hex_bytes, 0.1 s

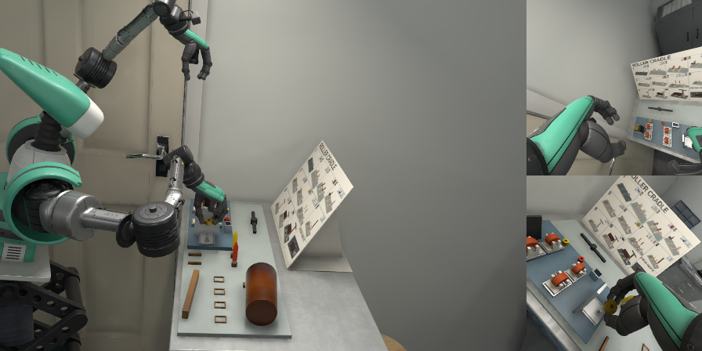R -86 690 1427, -1 100 -1, 93 1 36, 20, tips 15 27 124, 24 63 125, 6 62 125, -10 43 56, -22 41 51. L -165 303 1555, 0 100 0, -67 0 -74, 37, tips 15 -21 124, 24 -73 125, 6 -73 125, -10 -40 66, -22 -39 59. Base. Camera 1648, 4 35 93, 99 -10 0

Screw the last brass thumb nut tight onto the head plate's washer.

8077FC84E800800800F1B8008008008008008008008008008008008008008008008008008008008008009C7800800800800800800800800800800800800800800800800800800
